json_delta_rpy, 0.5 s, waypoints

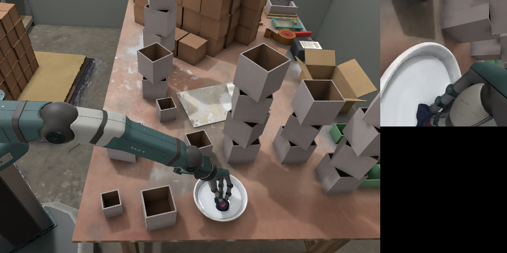R 541 624 842, 54 -9 -83, -9 98 -17, 0, tips 12 33 125, 23 45 124, 3 49 126. Base. Camera 775 180 1709, -46 48 -74, 65 75 8

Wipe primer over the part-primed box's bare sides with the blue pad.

{"arm": {"position": {"x": 0.2, "y": -0.2, "z": 43.5}, "rotation": {"roll": 0.0, "pitch": 0.1, "yaw": 0.4}, "thumb": {"thumb_x": 4.1, "thumb_y": 19.9, "thumb_z": -6.5}, "index": {"index_x": -3.4, "index_y": -7.5, "index_z": -3.2}, "middle": {"middle_x": 1.3, "middle_y": -6.9, "middle_z": -3.5}}, "base": {"forward": 1.0, "left": 0.0, "turn_left": 0.0}}
